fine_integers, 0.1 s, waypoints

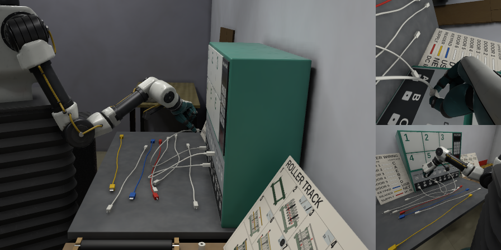R 568 -235 969, 57 -31 -76, 48 88 0, 0, tips 15 37 124, 16 60 126, 7 45 63, -10 43 56, -22 42 51. Base. Camera -155 -1389 1386, 50 82 -28, 86 -51 2
56771,-23515,96937,6023,23776,-2245,30,1482,3723,12415,1557,5960,12552,660,4545,6257,-1020,4287,5572,-2197,4170,5106,0,0,0

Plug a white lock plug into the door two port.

57800,-24165,96107,6024,23687,-2233,0,1671,5429,11813,1883,4117,11858,657,4557,6266,-975,4187,5623,-2118,4060,5229,-2,-1,-12
